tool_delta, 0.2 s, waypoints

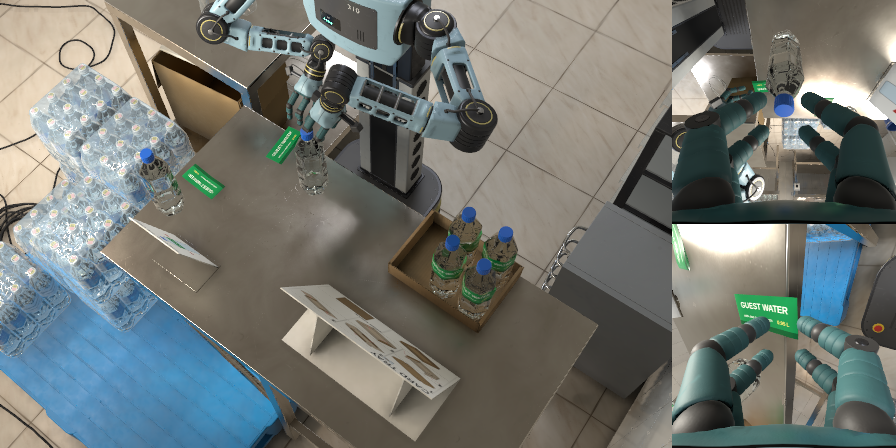R -198 1789 1309, -36 80 -48, 47 60 65, 23, tips 18 -20 130, 19 20 131, -19 19 131, -19 -19 131. L -111 1509 1074, -24 95 19, -60 1 -80, 30, tips 19 23 131, 19 -23 131, -19 -23 131, -19 23 131. Base. Camera 1840, -4 88 47, 100 5 0

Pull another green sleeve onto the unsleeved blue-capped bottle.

R500519509536497499497t500501500i500499501m500500501r500500501 L500500500500500500499t500500500i500500501m500500500r500501500 B500500500
